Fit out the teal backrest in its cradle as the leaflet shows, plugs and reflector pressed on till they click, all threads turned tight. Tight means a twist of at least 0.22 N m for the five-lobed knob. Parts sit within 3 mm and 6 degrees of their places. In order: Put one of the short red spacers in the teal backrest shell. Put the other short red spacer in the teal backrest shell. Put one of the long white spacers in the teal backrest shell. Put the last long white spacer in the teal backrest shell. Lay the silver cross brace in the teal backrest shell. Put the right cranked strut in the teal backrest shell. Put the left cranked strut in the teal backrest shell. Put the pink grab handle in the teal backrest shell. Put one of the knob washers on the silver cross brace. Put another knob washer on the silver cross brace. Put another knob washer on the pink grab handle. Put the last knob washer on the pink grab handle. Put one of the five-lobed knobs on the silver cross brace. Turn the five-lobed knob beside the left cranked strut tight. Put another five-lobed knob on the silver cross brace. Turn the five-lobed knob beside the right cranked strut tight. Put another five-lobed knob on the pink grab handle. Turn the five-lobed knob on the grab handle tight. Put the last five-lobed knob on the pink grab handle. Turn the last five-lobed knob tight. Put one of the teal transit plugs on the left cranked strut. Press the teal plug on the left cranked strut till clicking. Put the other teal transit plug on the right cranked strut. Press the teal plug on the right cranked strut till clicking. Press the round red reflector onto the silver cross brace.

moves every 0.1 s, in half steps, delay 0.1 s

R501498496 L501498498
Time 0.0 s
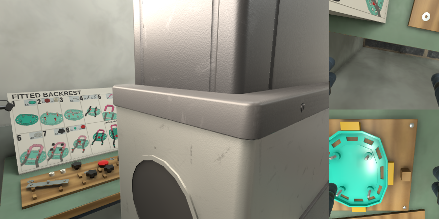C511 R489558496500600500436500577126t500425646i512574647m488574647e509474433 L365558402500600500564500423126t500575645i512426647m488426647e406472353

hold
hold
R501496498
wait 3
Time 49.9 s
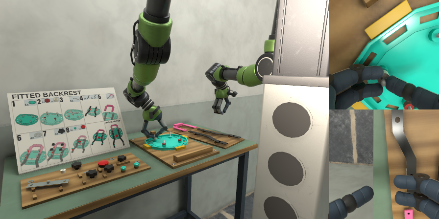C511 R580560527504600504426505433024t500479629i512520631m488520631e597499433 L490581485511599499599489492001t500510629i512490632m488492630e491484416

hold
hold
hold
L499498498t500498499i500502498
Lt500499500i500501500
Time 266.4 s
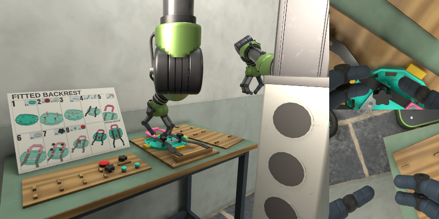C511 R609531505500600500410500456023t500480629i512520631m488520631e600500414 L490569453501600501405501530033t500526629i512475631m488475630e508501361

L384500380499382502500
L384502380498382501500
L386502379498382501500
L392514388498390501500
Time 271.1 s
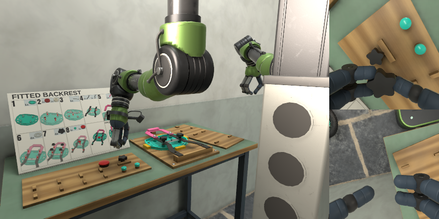C511 R609531505500600500410500456023t500480629i512520631m488520631e600500414 L463568433490597524508525403017t500517628i512483631m488483630e510501363

L536500558516400485500
L530500552507416481500
L527500550502420479500
L532500561492408471500
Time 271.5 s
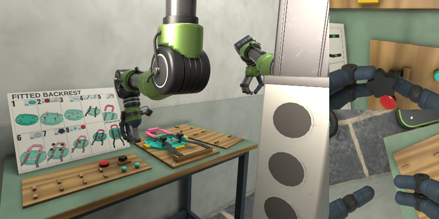C511 R609531505500600500410500456023t500480629i512520631m488520631e600500414 L469569445482595525566530431017t500517628i512483631m488483630e507502367

L539498576481396462500
L544498587473390458500t500495498m500506497
L545498591474392462500
L547498590483388472500
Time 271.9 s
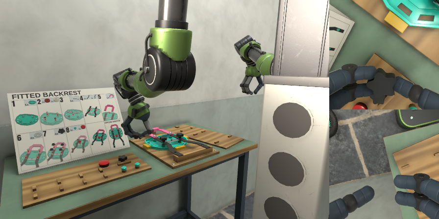C511 R609531505500600500410500456023t500480629i512520631m488520631e600500414 L475569456492599507596510473017t500518629i512483631m488483630e500500382

L549498590494382485500
L550498587498376494500
L550498585502376499500
L547498584504380499500
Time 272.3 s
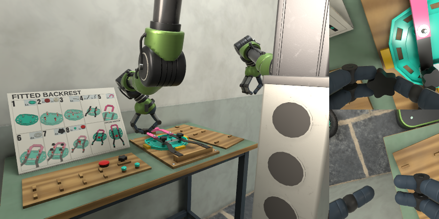C511 R609531505500600500410500456023t500480629i512520631m488520631e600500414 L483569472499600499592501540017t500518629i512483630m488483630e500499386

L544500579504390501500
L535512563504412501500
L524522545504438501500
L513520523502466501500
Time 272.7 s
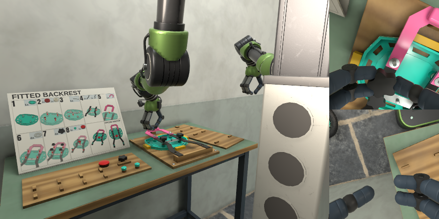C511 R609531505500600500410500456023t500480629i512520631m488520631e600500414 L490569484500600499553501585017t500518629i512483630m488483630e502499388

hold
L500502500502496501500
hold
hold
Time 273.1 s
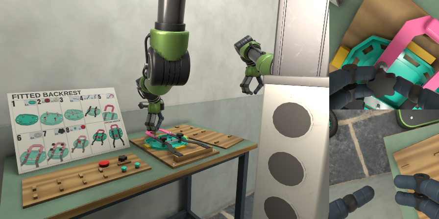C511 R609531505500600500410500456023t500480629i512520631m488520631e600500414 L491572486500600500544500590017t500518629i512483630m488483630e503499388

hold
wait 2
L501498496
hold
hold
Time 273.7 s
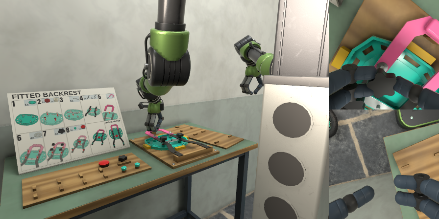C511 R609531505500600500410500456023t500480629i512520631m488520631e600500414 L491572486500600500544500590017t500518629i512483630m488483630e503499388

hold
L499500498
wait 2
R499502498 L499500498
R499508498e501510502 L499506498e501508502
R501512498e501514502 L499512498e501514502
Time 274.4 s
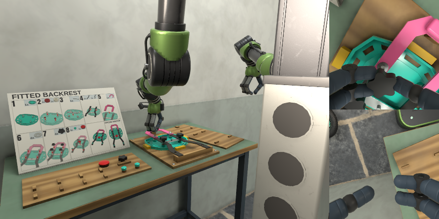C511 R609532505500600500410500456023t500480629i512520631m488520631e600501414 L491572486500600500544500590017t500518629i512483630m488483630e503499388

R501510498e501514502 L501512498e501514502
R501504498
hold
hold
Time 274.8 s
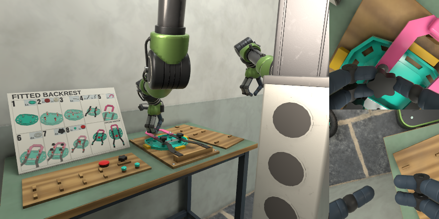C511 R609533505500600500410500456023t500480629i512520631m488520631e600502414 L491574486500600500544500590017t500518629i512483630m488483630e503501388

hold
L498500499
L496502499
L496504499
L498508499
L499510498
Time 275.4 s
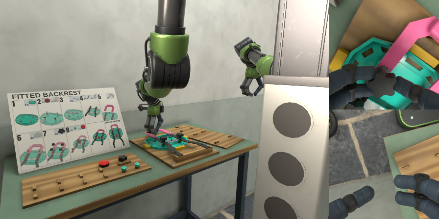C511 R609533505500600500410500456023t500480629i512520631m488520631e600502414 L490574486500600500544500590017t500518629i512483630m488483630e503501388

L499510498
L499508498
L499508498
L499506498
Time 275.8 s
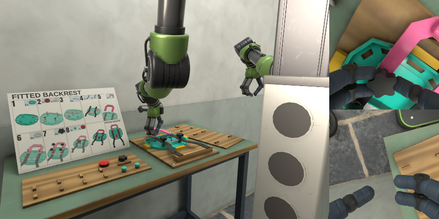C511 R609533505500600500410500456023t500480629i512520631m488520631e600502414 L490576486500600500544500590017t500518629i512483630m488483630e502501389

hold
hold
L501504496498546501500
L501504496498594501500t500491496i500508496m500507497
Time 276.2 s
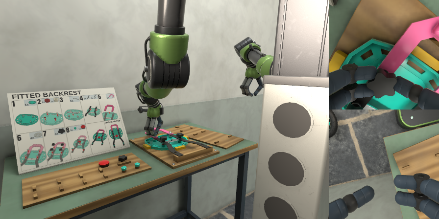C511 R609533505500600500410500456023t500480629i512520631m488520631e600502414 L490577486500600500548500588017t500518629i512483630m488484629e502500389

L501504496500634500500
L501502496499646498500
L501502496499650498500
L501502496499650498500
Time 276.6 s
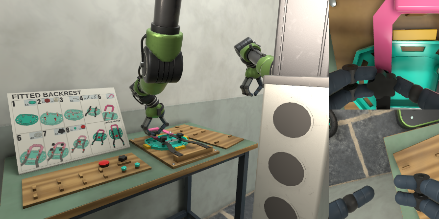C511 R609533505500600500410500456023t500480629i512520631m488520631e600502414 L490577486499600500596501528016t500518629i512484630m488484629e497496402

L499502496499650498500
L499502496498650499500
L499502496498650499500
L499502496496650499500
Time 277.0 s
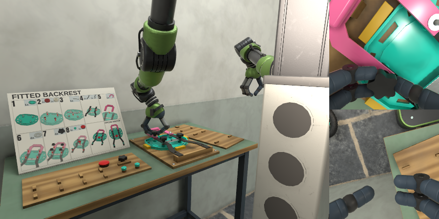C511 R609533505500600500410500456023t500480629i512520631m488520631e600502414 L490577486499600501584502445016t500518629i512484629m488484629e495487418

L499502496498648499500
L499500496498648501500
L499500496498650501500
L498502499498650501500
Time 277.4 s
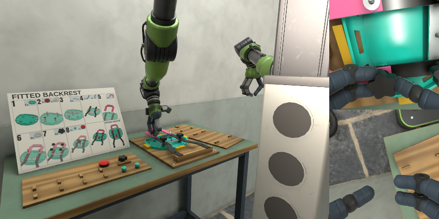C511 R609533505500600500410500456023t500480629i512520631m488520631e600502414 L490577486500600502514501401016t500518629i512484629m488484629e499482426

L498502499498650501500
L498502499499650502500
L499502498499650502500
L500502500501650502500
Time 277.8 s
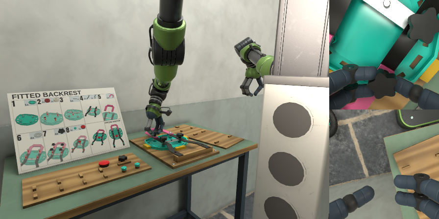C511 R609533505500600500410500456023t500480629i512520631m488520631e600502414 L490577486501600501434501425016t500518629i512484629m488484629e505487419

L500502500501650502500
L500502500501650502500
L500502500501650502500
L500502500501650502500
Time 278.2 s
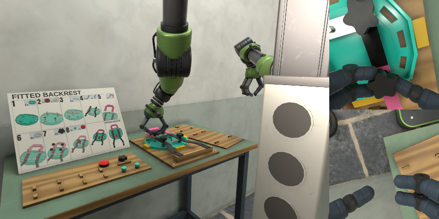C511 R609533505500600500410500456023t500480629i512520631m488520631e600502414 L490577486501600500400501501016t500518629i512484629m488484629e507496403

L502502499502650501500
L502502499502648501500
L501502498502636501500
L501502498502624501500
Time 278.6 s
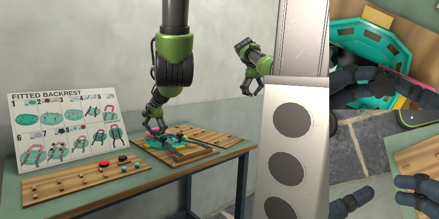C511 R609533505500600500410500456023t500480629i512520631m488520631e600502414 L490577486501600499434501575016t500518629i512484629m488484629e506501390

L501502498502602501500t500494498i500504499m500504499
L501502498502564501500t500499500i500501500m500501500
L501502498502528499500t500501500i500499500m500499500
L501504498502502499500t500503500i500498500m500498500
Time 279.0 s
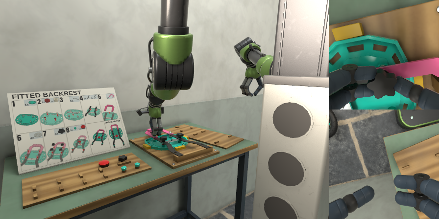C511 R609533505500600500410500456023t500480629i512520631m488520631e600502414 L490577486499600500473500596018t500519629i512483630m488483629e505501386

L499504498501480498500t500504500i500497500m500496500
L501502498500448500500t500506500i500493500m500493500
L499500498500418500500t500507500i500490500m500491501
L501498498500392500500i500491500m500494501
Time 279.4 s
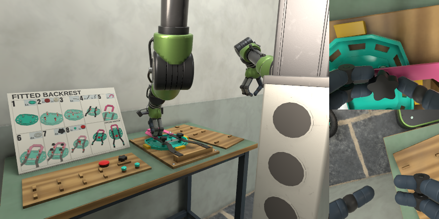C511 R609533505500600500410500456023t500480629i512520631m488520631e600502414 L490578486500600499452501588031t500525629i512477630m488477630e506501387

L499498498501372502500i500496501
L499498498501358502500
L498496501501352502500i500501500
L498496501501352502500i500501500
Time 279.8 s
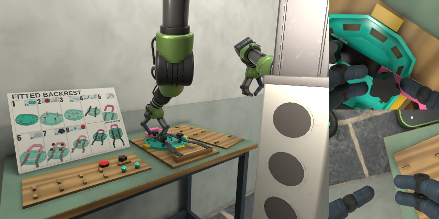C511 R609533505500600500410500456023t500480629i512520631m488520631e600502414 L490578486501600500404501529037t500528629i512473631m488474630e507498398

L499496498501352502500
L499498498499352502500
L499498496498350501500
L499496496498352501500
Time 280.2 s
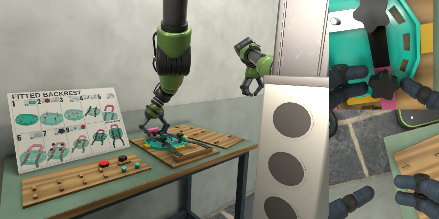C511 R609533505500600500410500456023t500480629i512520631m488520631e600502414 L490578486500600501422500438037t500528629i512473630m488474630e507490414

L501496496499352498500
L501496496499352498500
L500498494499352498500
R499498496 L499496496499352498500
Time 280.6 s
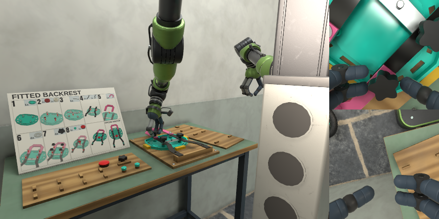C511 R609533505500600500410500456023t500480629i512520631m488520631e600502414 L490578486500600501496501400037t500528629i512473630m488474630e501482426

L499498496499352498500
L499498496499352498500
L501498496499352498500
L501498496499352498500
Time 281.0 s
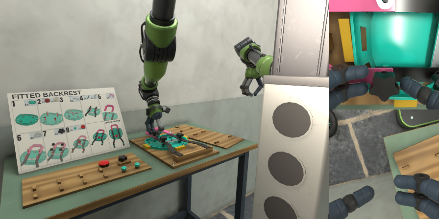C511 R609533505500600500410500456023t500480629i512520631m488520631e600502414 L490578486499600501566501424037t500528629i512473630m488474630e495484423

L501498496500352500500
L501498498500352500500
L501498498502352499500
L501500498502352499500
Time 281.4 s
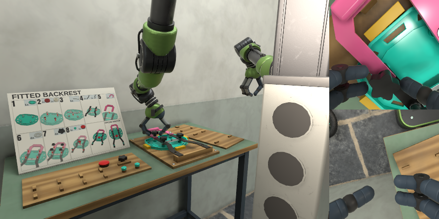C511 R609533505500600500410500456023t500480629i512520631m488520631e600502414 L490577486499600500600501500037t500528629i512473630m488474630e496493408

L501500498502352499500
L501500498502352499500
L501498498502352499500i500501500m500501500
L499498498502360501500t500495500i500505500m500505500
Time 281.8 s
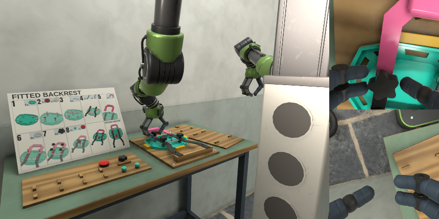C511 R609533505500600500410500456023t500480629i512520631m488520631e600502414 L490578486500600498565501576037t500528629i512473630m488474630e501500393

L500498500502372501500
L501498502505386503500i500505500m500505500
L501498502504420501500t500501500i500505500m500505500
L501498502i500505500m500500501
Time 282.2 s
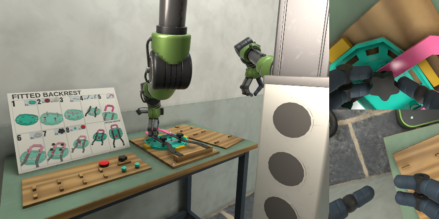C511 R609533505500600500410500456023t500480629i512520631m488520631e600502414 L490577486500600500499500600029t500525630i512479631m488479631e504501386

Lt500499500i500500499m500500499
Lt500495498i500502498m500503498
Lt500490496i500505497m500507497
Lt500489495i500508497m500509497
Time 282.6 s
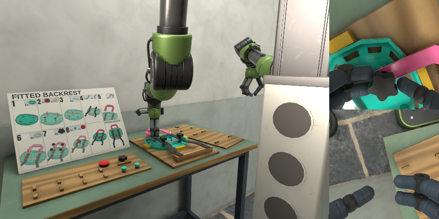C511 R609533505500600500410500456023t500480629i512520631m488520631e600502414 L490577486500600500496500600026t500522628i512480630m488479630e504501386

L502498499500516500500t500494498i500505499m500506498
L501498498498550501500i500505498
L503498497498582501500
L503498497498612501500
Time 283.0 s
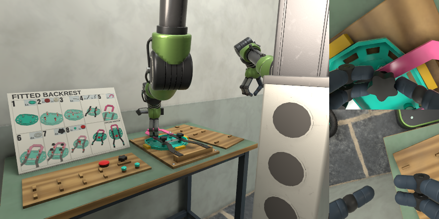C511 R609533505500600500410500456023t500480629i512520631m488520631e600502414 L490577486500600499518501598025t500522629i512480630m488479631e504501387

L503498497500630500500
L501498498501644498500
L503498497501648498500
L501498498501650498500t500494497i500505498m500507497
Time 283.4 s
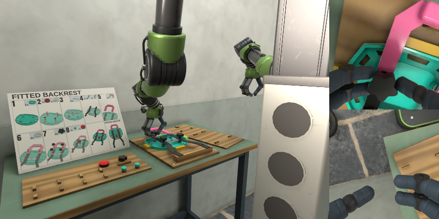C511 R609533505500600500410500456023t500480629i512520631m488520631e600502414 L490578486499600499582501557025t500522629i512480630m488479631e499498396

L501498496499650498500t500495497m500506497
L501496496499650498500t500495498
L501496496499650498500
L501496496498650499500
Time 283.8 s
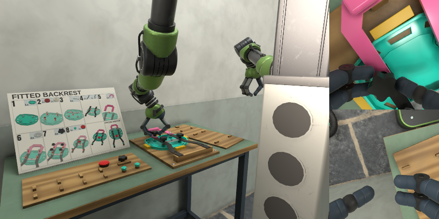C511 R609533505500600500410500456023t500480629i512520631m488520631e600502414 L490578486499600501597501474025t500522628i512480630m488479630e495491412

L501496496498650499500
L501496496498648501500
L499496496500648500500
L499496496500648500500
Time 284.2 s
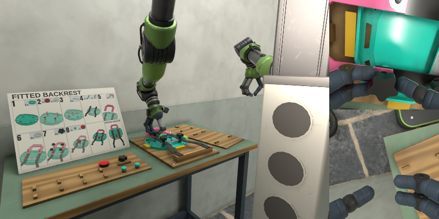C511 R609533505500600500410500456023t500480629i512520631m488520631e600502414 L490578486500600501543501410025t500522628i512481630m488479630e497482426

L499496496498650501500
L499496498498650501500
L499498498498650501500
L498498499500650500500
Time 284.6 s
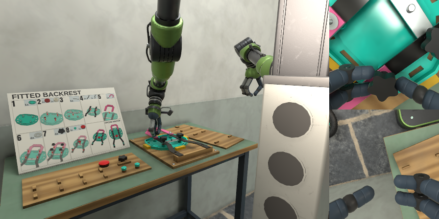C511 R609533505500600500410500456023t500480629i512520631m488520631e600502414 L490578486501600500459500409025t500522629i512481630m488479630e503484424

L498498499501650502500t500493496i500506497m500507497
L498498499501650502500t500494497i500505498m500506498
L498498501501648502500t500495498i500504498m500505498
L500498500500648500500
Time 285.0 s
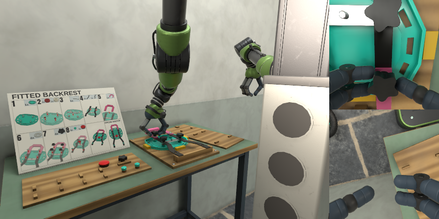C511 R609533505500600500410500456023t500480629i512520631m488520631e600502414 L490578486501600500401501483025t500522628i512481630m488480630e507493409

L500498500500648500500
L500498500500650500500
L500498500502650499500
L500498500502642501500
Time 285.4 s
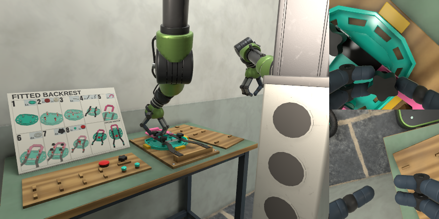C511 R609533505500600500410500456023t500480629i512520631m488520631e600502414 L490578486501600498417502556025t500523628i512481630m488480630e507499394

L500498500504628501500t500493497i500505497m500506497
L500498500504610501500t500494498i500504498m500505498
L500496500502574501500t500498499i500501499m500502499
Lt500501500i500499500m500499500
